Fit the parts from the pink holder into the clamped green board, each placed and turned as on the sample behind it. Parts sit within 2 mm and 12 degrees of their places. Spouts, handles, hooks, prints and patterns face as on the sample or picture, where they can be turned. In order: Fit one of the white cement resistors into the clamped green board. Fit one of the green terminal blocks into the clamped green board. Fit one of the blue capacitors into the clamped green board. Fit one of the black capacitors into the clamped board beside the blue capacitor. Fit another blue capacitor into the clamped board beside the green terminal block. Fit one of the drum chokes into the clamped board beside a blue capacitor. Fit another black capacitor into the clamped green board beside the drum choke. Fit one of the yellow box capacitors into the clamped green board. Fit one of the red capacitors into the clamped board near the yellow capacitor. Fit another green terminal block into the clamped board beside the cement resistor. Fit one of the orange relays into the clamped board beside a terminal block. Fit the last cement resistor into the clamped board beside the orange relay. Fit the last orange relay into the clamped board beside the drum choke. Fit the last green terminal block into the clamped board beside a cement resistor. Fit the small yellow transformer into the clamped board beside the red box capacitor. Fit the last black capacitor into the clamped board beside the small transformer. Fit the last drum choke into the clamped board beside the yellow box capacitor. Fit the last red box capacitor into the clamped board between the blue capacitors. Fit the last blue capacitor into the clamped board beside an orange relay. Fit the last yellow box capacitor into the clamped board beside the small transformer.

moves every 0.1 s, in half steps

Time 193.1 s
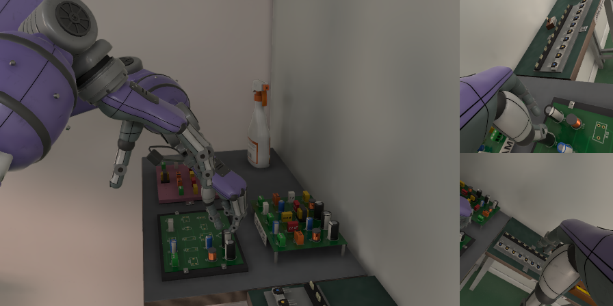C521 R476565394500600500599500517096t515488623i521606624m504606625r487607622e431556328 L496618454505600503412503547000t515464622i517443623m506457573r490460565e434561528

L471490587499474502500t500502501i499497501m500500501r500500501e452490562
L469494598499470502500t500499501i500499501m500499500r500500501e443494565
L470498600499470502500t499509503i498490503m500500502r500500502e440502563
L470500600497470501500i499494502m500500501e436508561
L469502598497470501500e434506554
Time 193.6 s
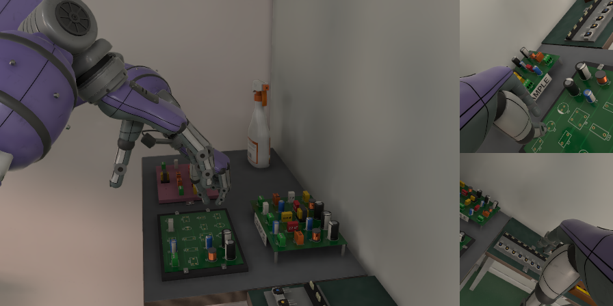C521 R476564394500600500599500517096t515488623i521606624m504606625r487607622e431556329 L487616480504600502402504522005t515467624i516439625m506457574r490460566e419561545

L469502598499470502500e434510549
L468502599499470502500e431510544
L470500600500468500500
L470502600500468500500
L470504593498472499500
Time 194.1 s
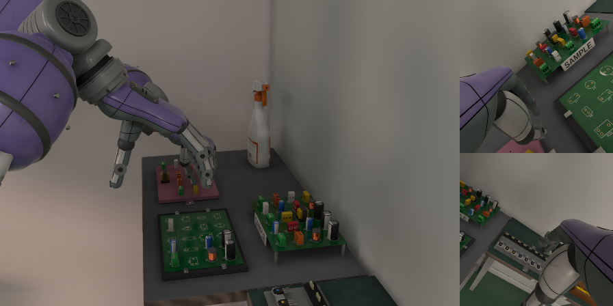C521 R476565394500600500599500517096t515488623i521606624m504606625r487607622e431556328 L479617506504600501400504493006t515469624i515438625m506456574r490460566e400564556

L474510584498474499500
L480514568499478502500
L487512544499486502500
L491510523500494500500
hold
